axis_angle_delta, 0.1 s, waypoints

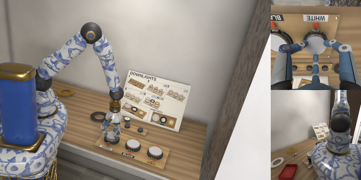R 119 -365 53, 0 0 -100, 71 70 0, 50, tips 0 -33 146, 29 17 147, -29 16 147. Base. Camera -986 -443 899, 89 -1 -45, 5 -99 13

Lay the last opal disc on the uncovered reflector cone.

position: 0.1 0.1 -0.5; rotation: 0.63 -0.06 -0.77 0.6; gripper: 3.5; thumb: 0.0 0.8 -0.2; index: -1.1 -0.6 -0.4; middle: 1.2 -0.7 -0.4
base: 0.1 0.0 0.0
